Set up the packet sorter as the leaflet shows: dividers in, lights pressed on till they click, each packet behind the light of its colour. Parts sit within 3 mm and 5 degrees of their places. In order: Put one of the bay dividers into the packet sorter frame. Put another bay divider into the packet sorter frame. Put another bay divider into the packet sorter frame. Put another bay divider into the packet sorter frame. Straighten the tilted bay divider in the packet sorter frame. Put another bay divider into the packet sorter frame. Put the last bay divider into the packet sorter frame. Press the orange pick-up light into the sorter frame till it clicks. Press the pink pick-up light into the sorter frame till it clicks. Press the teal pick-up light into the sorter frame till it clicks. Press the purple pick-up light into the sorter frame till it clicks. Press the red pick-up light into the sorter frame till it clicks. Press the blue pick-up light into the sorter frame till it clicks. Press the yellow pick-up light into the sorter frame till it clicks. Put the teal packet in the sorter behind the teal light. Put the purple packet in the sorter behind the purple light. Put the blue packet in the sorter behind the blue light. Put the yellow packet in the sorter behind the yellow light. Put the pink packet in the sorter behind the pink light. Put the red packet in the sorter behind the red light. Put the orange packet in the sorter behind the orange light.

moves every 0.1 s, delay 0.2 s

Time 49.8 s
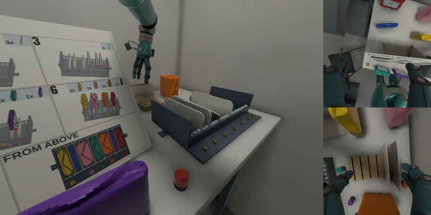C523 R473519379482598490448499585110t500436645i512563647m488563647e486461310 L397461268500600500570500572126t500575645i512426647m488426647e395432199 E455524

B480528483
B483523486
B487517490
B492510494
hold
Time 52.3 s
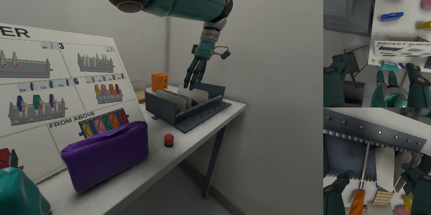C523 R531521360483598506446496416110t500436646i512563647m488563647e485468309 L397461268500600500570500572126t500575645i512426647m488426647e395432199 E455524

R500500501
R500501501
hold
hold
hold
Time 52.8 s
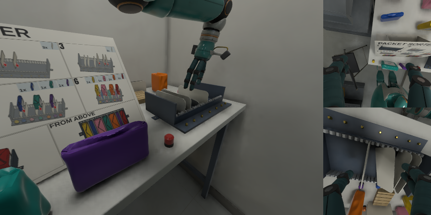C523 R531521360483598506446496416110t500436646i512563647m488563647e485468309 L397461268500600500570500572126t500575645i512426647m488426647e395432199 E455524

R500508499
R500517497500501501500
R500522498
R500521499
R500519500
R500516500e500506500
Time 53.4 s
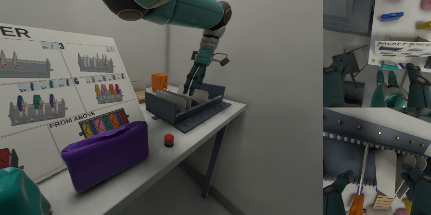C523 R531527360482598506445495417110t500436646i512563647m488563647e485471309 L397461268500600500570500572126t500575645i512426647m488426647e395432199 E455524

R500513500e500504500
R500510500
R500506500
hold
hold
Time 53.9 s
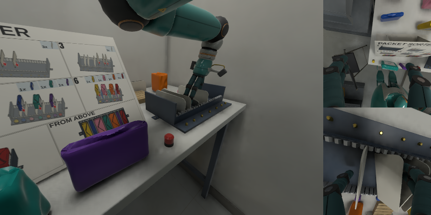C523 R531535360482598506445495416110t500436646i512563647m488563647e485475309 L397461268500600500570500572126t500575645i512426647m488426647e395432199 E455524

hold
R501500501
R502501502500499500500
R503499502501499499500
R502497502503500498500
R502494502505501497500
